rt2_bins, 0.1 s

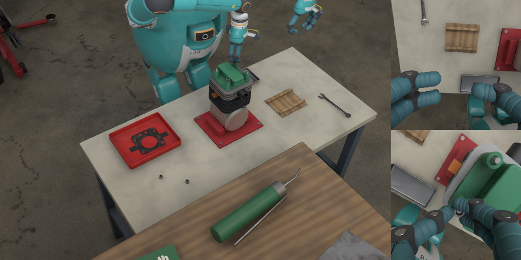R 363 -3 300, 1 0 -100, 58 -81 1, 1, tips 0 -11 145, 12 4 145, -12 11 147. L 423 248 351, 1 0 -100, -1 -100 0, 32, tips 0 25 129, 12 -24 130, -12 -24 130. Base. Camera 1367 -857 1374, -55 37 -75, 56 83 -1

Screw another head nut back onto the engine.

0 128 128 133 128 129 129 239 128 126 128 128 130 128 128 130 128 128 128 128 128 128 128 191 128 128 128 128 128 128 128 128 128 128 128 128
